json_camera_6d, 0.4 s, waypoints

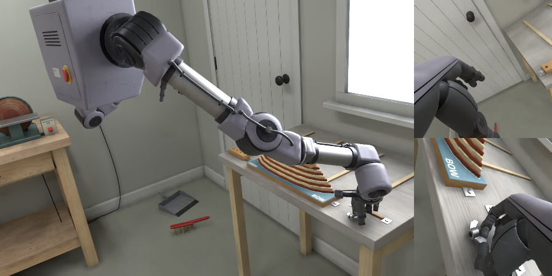R 456 247 1045, 12 92 37, 27 -39 88, 0, tips 15 37 107, 22 54 108, 5 44 72, -11 40 64, -27 38 57. L -155 -190 1560, 13 92 37, -77 33 -55, 96, tips 15 12 123, 26 -105 124, 5 -106 125, -16 -106 122, -39 -100 104. Base. Camera 661, -13 -92 -36
{"right": {"position": [0.456, 0.247, 1.045], "rotation": [-0.956, 0.008, 0.295, 0.268, -0.394, 0.879], "gripper": 0.000, "thumb": [0.015, 0.037, 0.107], "index": [0.022, 0.054, 0.108], "middle": [0.005, 0.044, 0.072], "ring": [-0.011, 0.040, 0.064], "little": [-0.027, 0.038, 0.057]}, "left": {"position": [-0.155, -0.190, 1.560], "rotation": [0.624, 0.212, -0.753, -0.771, 0.327, -0.547], "gripper": 0.096, "thumb": [0.015, 0.012, 0.123], "index": [0.026, -0.105, 0.124], "middle": [0.005, -0.106, 0.125], "ring": [-0.016, -0.106, 0.122], "little": [-0.039, -0.100, 0.104]}, "base": [0.000, 0.000, 0.000]}

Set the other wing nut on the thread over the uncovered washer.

{"right": {"position": [0.454, 0.232, 1.039], "rotation": [-0.953, 0.011, 0.303, 0.274, -0.392, 0.878], "gripper": 0.000, "thumb": [0.017, 0.045, 0.103], "index": [0.021, 0.045, 0.104], "middle": [0.005, 0.044, 0.067], "ring": [-0.011, 0.040, 0.060], "little": [-0.027, 0.038, 0.055]}, "left": {"position": [-0.155, -0.190, 1.560], "rotation": [0.623, 0.212, -0.753, -0.771, 0.327, -0.547], "gripper": 0.096, "thumb": [0.015, 0.012, 0.123], "index": [0.026, -0.105, 0.124], "middle": [0.005, -0.106, 0.125], "ring": [-0.016, -0.106, 0.122], "little": [-0.040, -0.101, 0.103]}, "base": [0.000, 0.000, 0.000]}
